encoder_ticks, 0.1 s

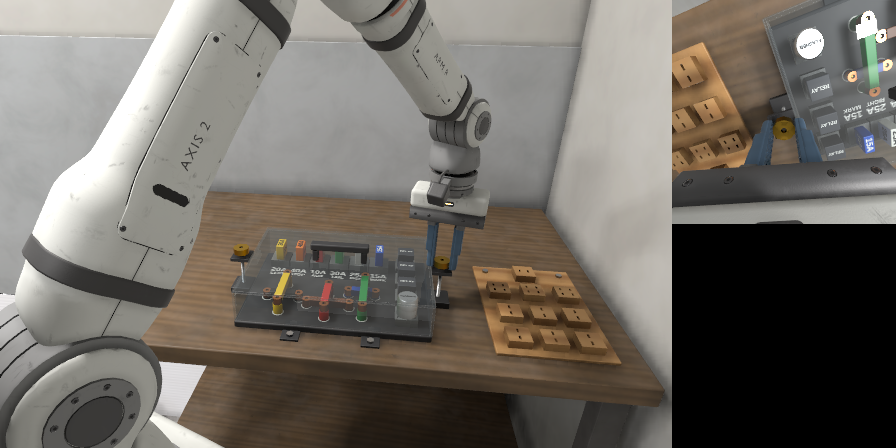R joints 17 30 100 0 50 155, 577 -161 80, 0 0 -100, -13 99 0, 25. Torso joints 469. Base. Camera -94 -317 458, 80 42 -43, 47 -88 1
2245,2393,3185,2051,2614,3813,25,469,0,0,2048

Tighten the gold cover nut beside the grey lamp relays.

2245,2392,3186,2050,2614,3899,40,469,0,0,2048
